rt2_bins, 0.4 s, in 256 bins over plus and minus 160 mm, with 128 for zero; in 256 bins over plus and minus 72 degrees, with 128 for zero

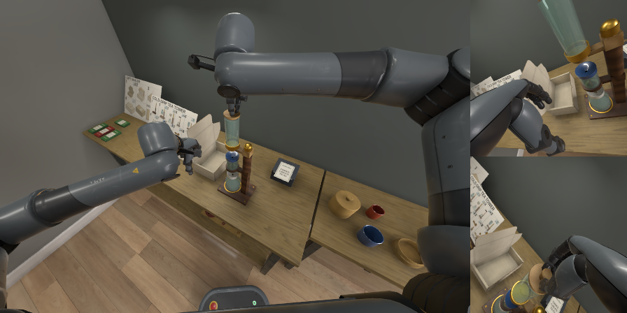R 596 -27 1238, 2 6 -100, 96 -27 0, 9, tips 16 31 124, 25 60 124, 6 53 124, -14 43 56. L 526 123 1066, 0 -2 -100, -99 15 -1, 68, tips 17 -4 124, 27 -88 125, 6 -89 125, -13 -40 66. Base. Head -4 46. Camera 131 -5 1495, 69 -4 -72, -6 -100 0

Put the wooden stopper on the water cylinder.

0 128 128 121 127 129 128 255 128 128 128 128 128 128 128 128 128 128 128 128 128 128 128 128 128 128 75 128 128 128 128 128 128 128 128 128 128 128 128 128 128 128 128 128
